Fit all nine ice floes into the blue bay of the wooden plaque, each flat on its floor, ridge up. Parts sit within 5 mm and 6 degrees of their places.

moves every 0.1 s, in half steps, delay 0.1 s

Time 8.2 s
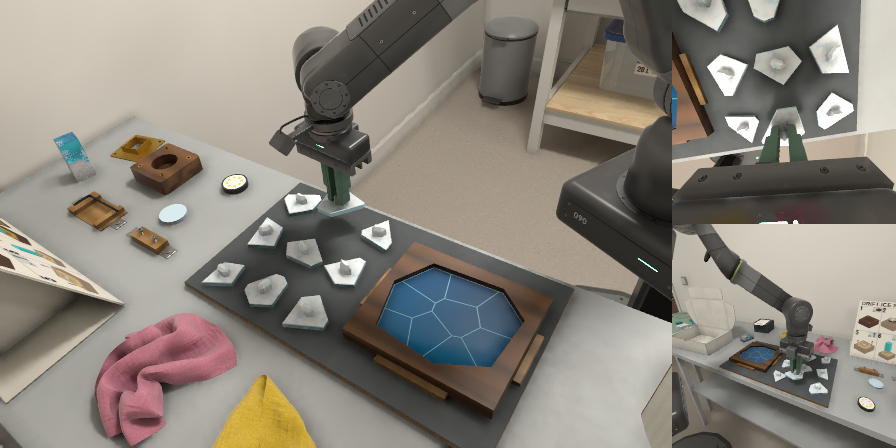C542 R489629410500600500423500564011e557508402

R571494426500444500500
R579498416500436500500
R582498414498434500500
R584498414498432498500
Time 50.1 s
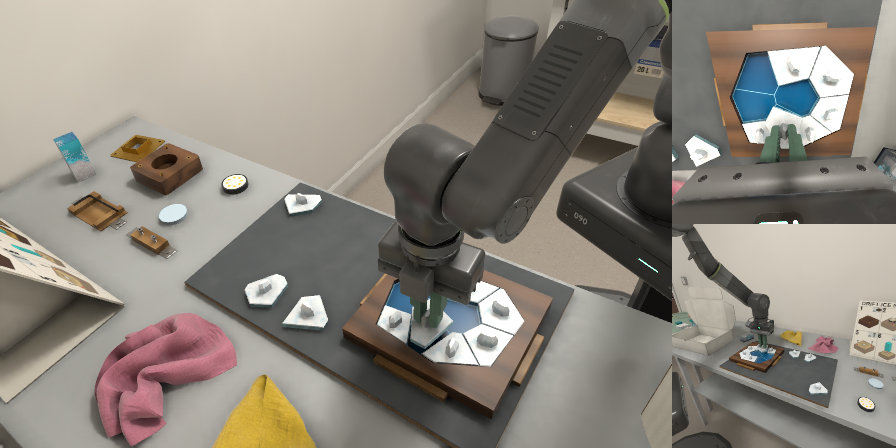C542 R516632351501600501583500444011e573505373

R502506502502510498500
R502508502
R502510500
R502510500
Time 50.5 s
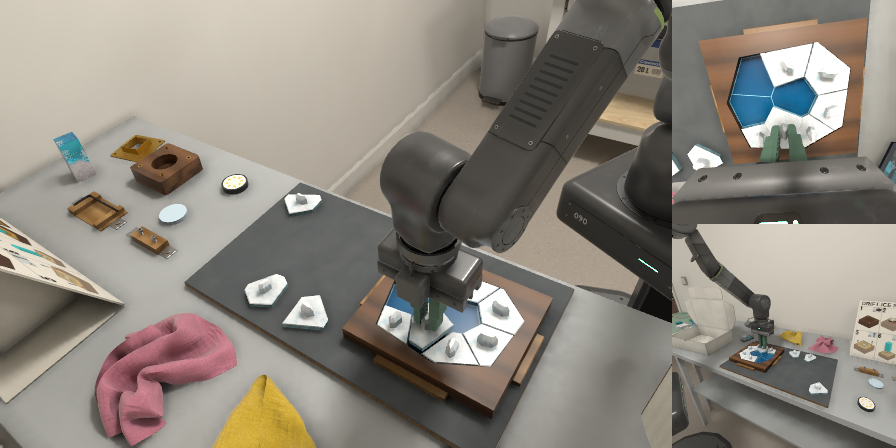C542 R516634351502600503579500438011e572506372

R500510500
R500508500
R498506498500500500514
hold
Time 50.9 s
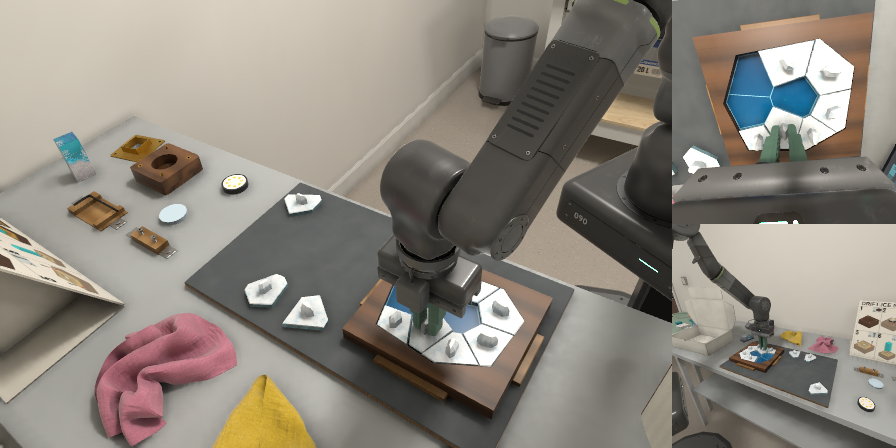C542 R516636351502600503579500438011e571507371

R500506500500500500500
R502504500
hold
hold
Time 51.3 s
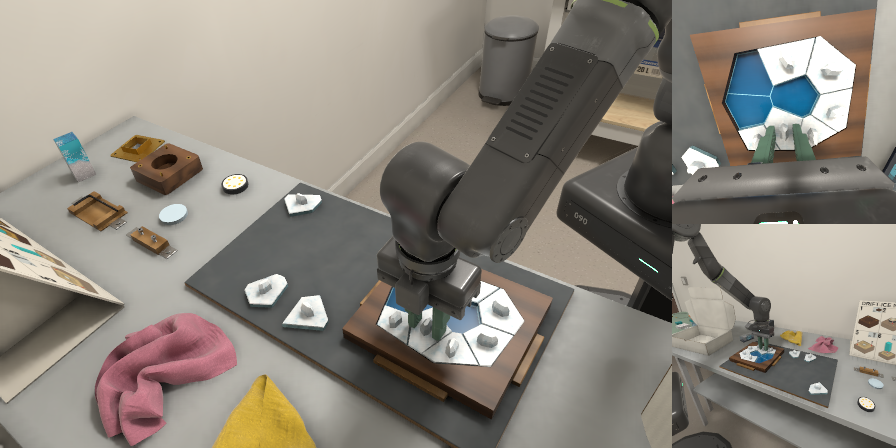C542 R515637351502600503579500438025e570507371

hold
hold
R502492502
R500486502498500502500
R500476502
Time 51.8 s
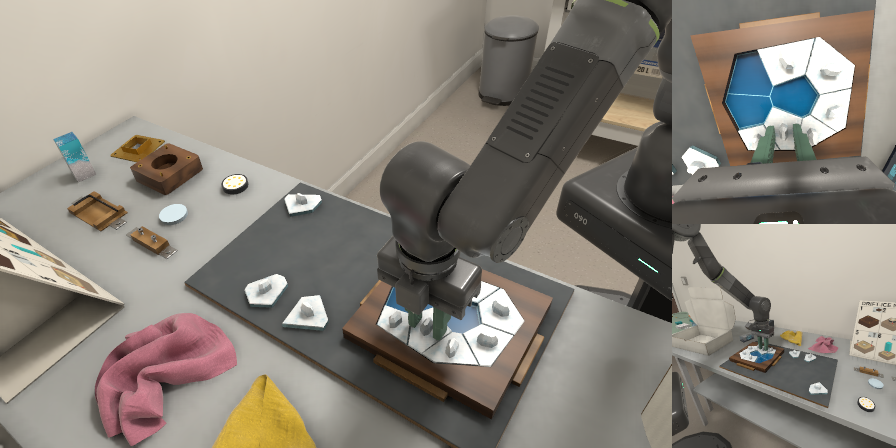C542 R515636351502600503579500438025e570507371

R498470502498496502507
R485470503498484502500
R472478509498470502500
R454488516498450500500
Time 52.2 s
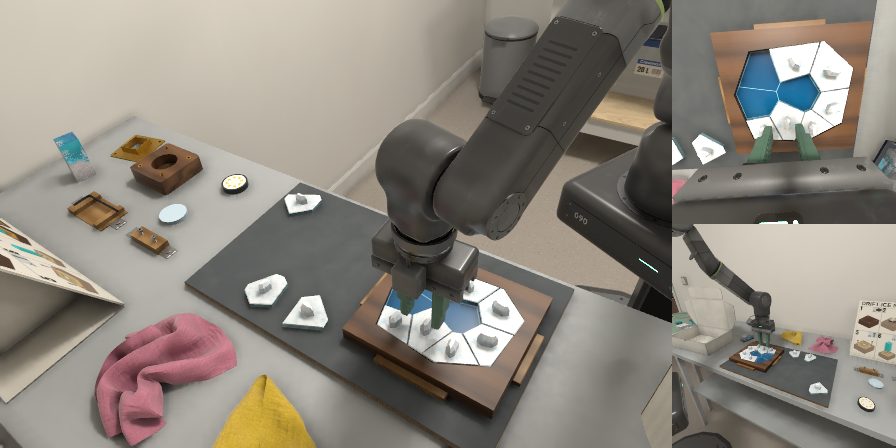C542 R513630351501600501584500445032e573505374

R439496521500434500500
R428500523500424502500
R426500524500420500500
R426498526500418500500
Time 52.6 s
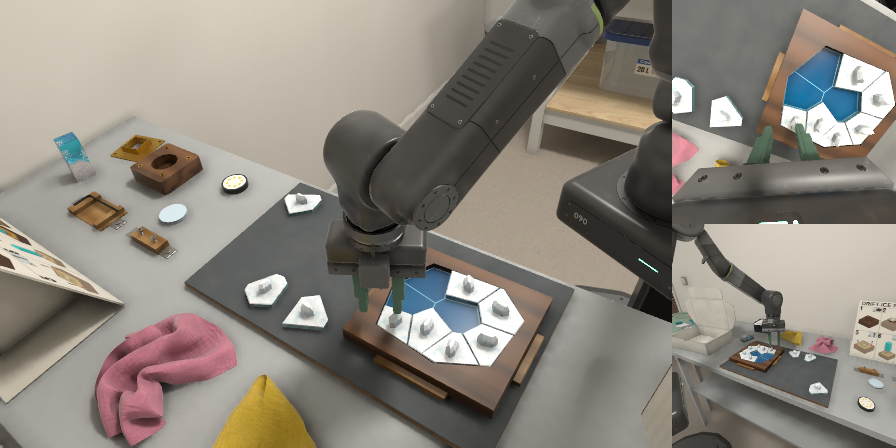C542 R499629356500600500600500493032e566508376

R426498526500418500500
R428500525500420500500
R435504522500428502500
R450508517500444502500
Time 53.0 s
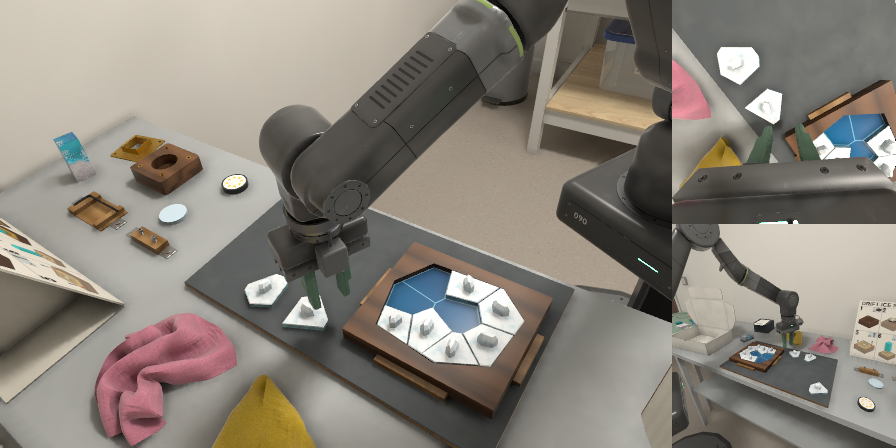C542 R482630361500600500586499551032e556514377

R465510512500460500500
R480510506500476500500
R493510503
hold
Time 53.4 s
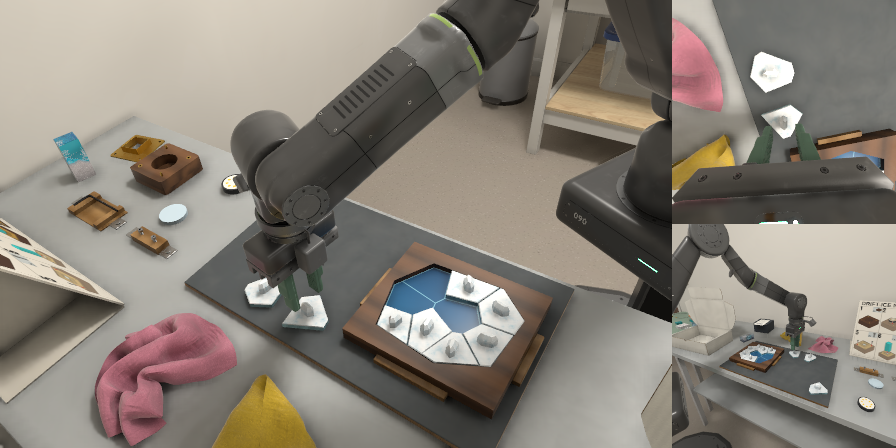C542 R476632363500600500570500572032e550519378

R502502500
hold
hold
hold
R502508500
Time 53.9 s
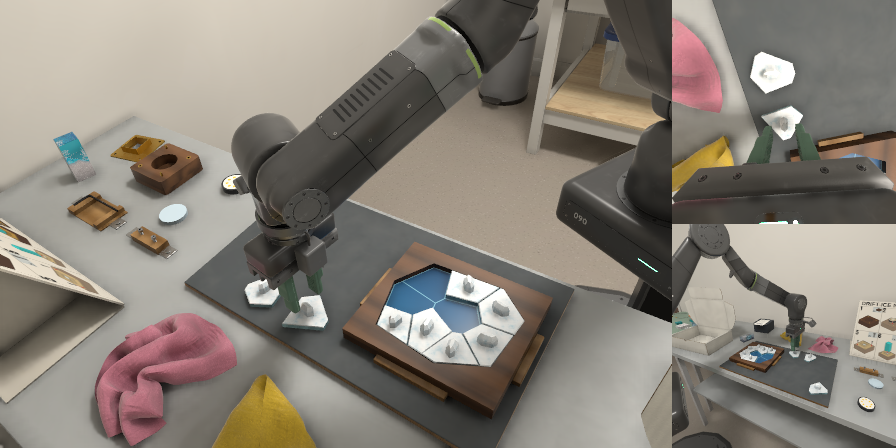C542 R476633363500600500570500571032e549520378

R502516498
R502522498
R504522501
R502518500
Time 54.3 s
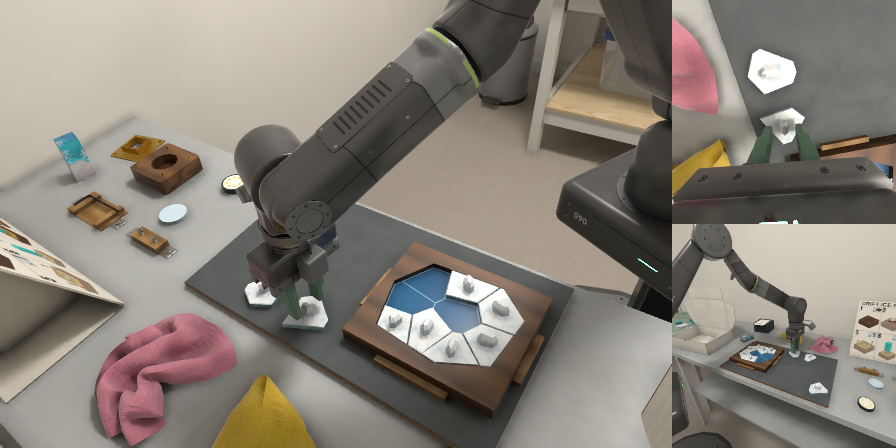C542 R476637363500600500570500571032e548521377

R502510500500498500468
R502504500
hold
hold
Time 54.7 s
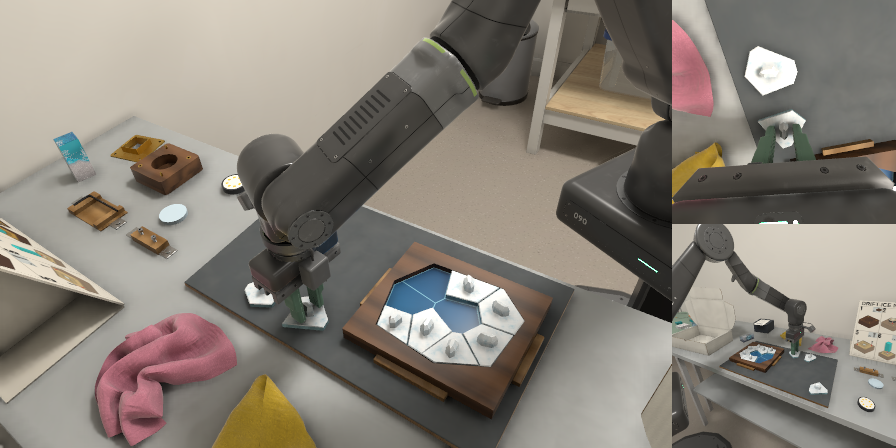C542 R476639363500600500569499572014e547523377

hold
hold
hold
R502490500
R502478500
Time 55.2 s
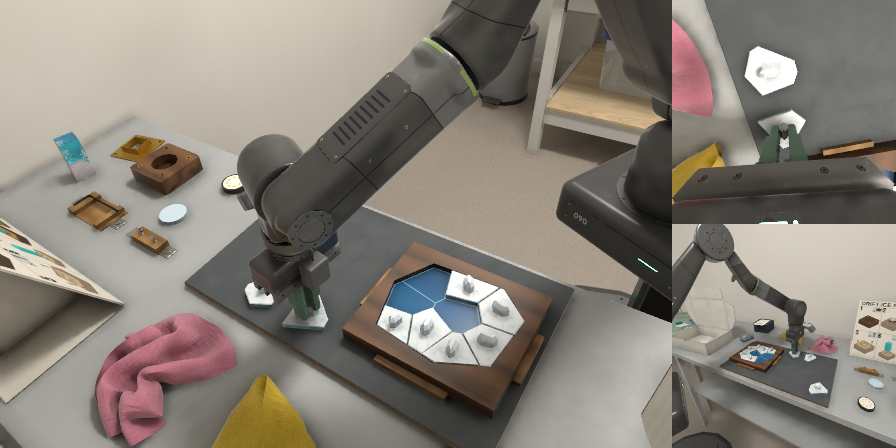C542 R476639363500600500569499572011e547523377

R502460500500502502500
R506448501
R524450505500508500500
R543464508500518498500
